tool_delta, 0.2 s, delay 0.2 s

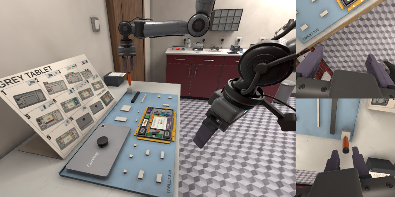R -117 221 801, 0 100 0, -99 0 -13, 30. L 167 257 285, -16 96 23, 82 0 58, 94. Base. Camera 395, -1 47 88, 100 1 0

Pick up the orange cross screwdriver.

R500500512500500499497 L500500500 B500500500
